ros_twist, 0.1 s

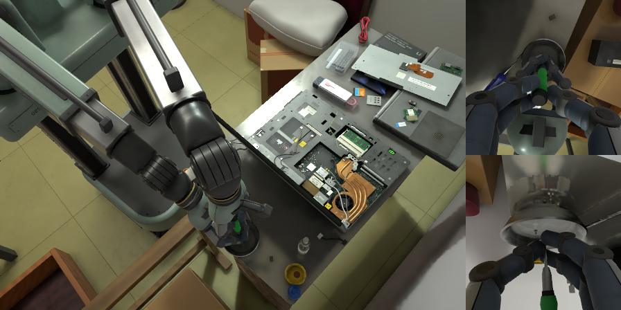R 681 -124 36, 70 10 -71, -15 99 -1, 0, tips 0 -7 144, 12 6 146, -12 3 145. L 675 -123 146, 2 -1 -100, 23 -97 1, 6, tips 0 11 145, 12 -11 146, -12 -13 146. Camera 864 -259 828, -36 32 -87, 78 62 -10

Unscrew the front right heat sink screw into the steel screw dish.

right_twist: {linear: {x: 0.000, y: 0.000, z: 0.000}, angular: {x: 0.00, y: 0.00, z: 0.00}}
right_gripper: {position: 0.000}
right_thumb: {thumb_x: 0.000, thumb_y: 0.000, thumb_z: 0.000}
right_index: {index_x: 0.000, index_y: 0.000, index_z: 0.000}
right_middle: {middle_x: 0.000, middle_y: 0.000, middle_z: 0.000}
left_twist: {linear: {x: 0.000, y: 0.000, z: 0.000}, angular: {x: 0.00, y: 0.00, z: 0.00}}
left_gripper: {position: 0.000}
left_thumb: {thumb_x: 0.000, thumb_y: 0.000, thumb_z: 0.000}
left_index: {index_x: 0.000, index_y: 0.000, index_z: 0.000}
left_middle: {middle_x: 0.000, middle_y: 0.000, middle_z: 0.000}
